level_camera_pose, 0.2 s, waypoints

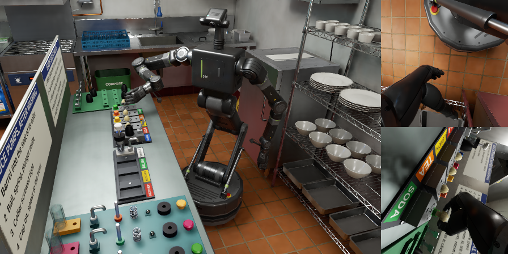R -378 724 1543, -91 39 16, -17 2 -99, 12, tips 16 29 124, 15 69 125, 6 44 67, -10 42 59, -22 41 54. L 564 1277 1731, 37 68 63, 35 -73 59, 96, tips 15 12 123, 21 -106 124, 4 -106 125, -13 -107 122, -28 -104 102. Base. Camera 1705, 1 50 87, 100 -2 0
R406681636409539516483502401012t500500500i500500500m500500500r500500500l500500500 L641819683537568563535427559096t500500500i500500500m500500500r500500500l500500500 B500500500

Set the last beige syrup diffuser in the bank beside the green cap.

R405682636408537516484502401000t500506498i500494499l501501499
